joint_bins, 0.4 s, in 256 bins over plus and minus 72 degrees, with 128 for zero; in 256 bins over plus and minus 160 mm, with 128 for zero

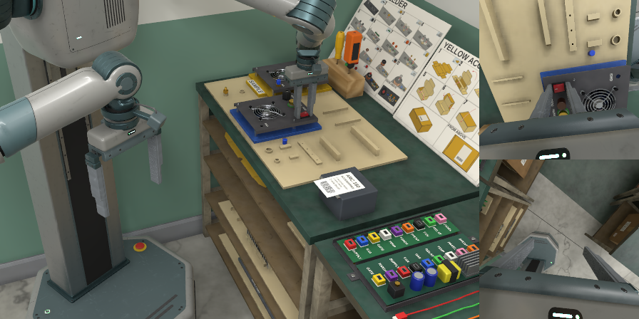R joints 66 49 -69 129 -100 102 -104, 467 -234 299, 0 0 -100, 0 -100 0, 128. L joints 79 14 130 105 -67 -58 23, 322 601 62, 0 1 -100, -47 -88 -1, 34. Torso joints 841. Base. Camera 1230 -819 1027, -52 64 -57, 77 64 1

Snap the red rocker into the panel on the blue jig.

128 128 128 128 128 128 128 255 129 128 127 129 128 128 128 0 128 128 128 128
